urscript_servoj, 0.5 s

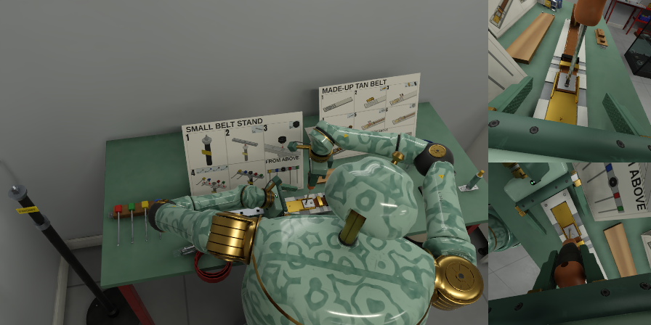R joints 103 2 -101 86 -110 95 -46, 429 57 179, 0 0 -100, 99 17 0, 33. L joints 33 52 -66 110 -95 19 -52, 413 84 43, 35 -84 -42, -92 -38 0, 110. Torso joints 377. Base. Camera -340 147 1188, 61 11 -79, 21 -98 3
servoj([1.8000, 0.0278, -1.7651, 1.4974, -1.9199, 1.6629, -0.8001]) # right
rq_move(179) # right
servoj([0.5811, 0.9085, -1.1457, 1.9223, -1.6515, 0.3343, -0.9077]) # left
rq_move(1) # left
set_torso([0.377])
set_base([0.000, 0.000, 0.0000])

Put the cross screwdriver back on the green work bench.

servoj([1.7871, 0.1509, -1.6870, 1.5395, -1.8585, 1.6088, -0.9117]) # right
rq_move(255) # right
servoj([0.6960, 1.0347, -1.1136, 2.1139, -1.9103, 0.5029, -0.5715]) # left
rq_move(29) # left
